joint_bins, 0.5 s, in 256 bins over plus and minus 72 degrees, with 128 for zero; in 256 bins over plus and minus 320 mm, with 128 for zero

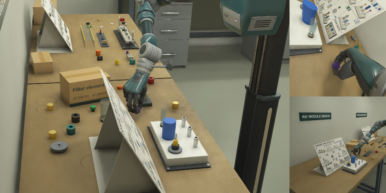R joints 66 40 -109 109 -156 40 -120, 450 -14 44, 0 0 -100, 75 66 0, 20, tips 15 30 124, 24 64 125, 7 65 125, -10 41 58, -21 40 53. Torso joints 838. Base. Camera 891 1407 803, -28 -86 -43, -96 29 5

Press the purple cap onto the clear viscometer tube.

118 97 148 141 122 208 182 10 128 131 127 128 127 127 128 127 127 128 129 127 128 129 127 128 128 128 128
